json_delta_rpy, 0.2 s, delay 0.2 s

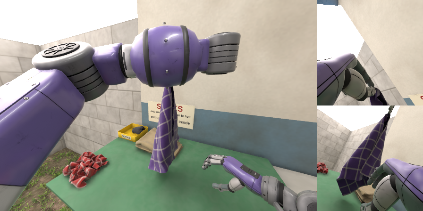R 528 -2 996, 19 64 -74, 46 61 65, 44, tips 15 17 124, 21 76 125, 4 76 126, -13 77 122. L 610 179 1353, 56 60 -57, -39 -42 -82, 0, tips 14 -41 124, 16 -54 125, 6 -45 62, -10 -43 56. Base. Head 25 15. Camera 179 40 1335, 87 41 -26, 42 -91 0

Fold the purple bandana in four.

{"right": {"position": {"x": 4.5, "y": 4.6, "z": 2.0}, "rotation": {"roll": 0.8, "pitch": 0.9, "yaw": -2.6}, "grip": 0.43, "thumb": {"thumb_x": -0.7, "thumb_y": -3.9, "thumb_z": 0.0}, "index": {"index_x": -0.2, "index_y": 1.9, "index_z": 0.0}}}
